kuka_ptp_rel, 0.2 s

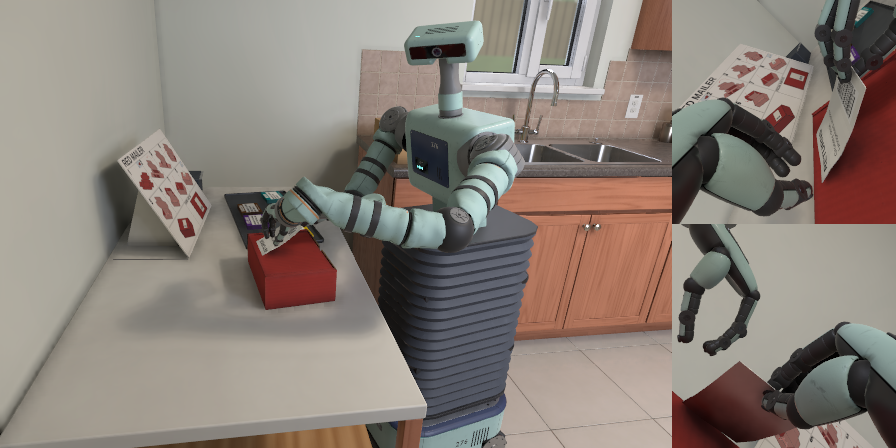R joints 52 -2 -56 92 -28 -100 100, 542 96 943, 84 -8 -53, 53 -5 85, 0, tips 13 36 103, 18 44 105, 4 46 104. L joints 65 49 -33 71 132 -81 -33, 619 162 940, 8 -33 -94, -22 91 -34, 14, tips 12 -26 105, 17 -52 106, 4 -52 105. Torso joints 192. Base. Camera 891 1115 1359, -38 -85 -36, -92 39 5

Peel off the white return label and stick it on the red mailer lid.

R: PTP_REL {A1 -0.23, A2 0.97, A3 -3.76, A4 -0.79, A5 1.22, A6 -3.01, A7 4.77}
L: PTP_REL {A1 0.48, A2 -2.79, A3 -1.86, A4 2.72, A5 -4.17, A6 4.07, A7 2.44}
L: GRIP(13.8)
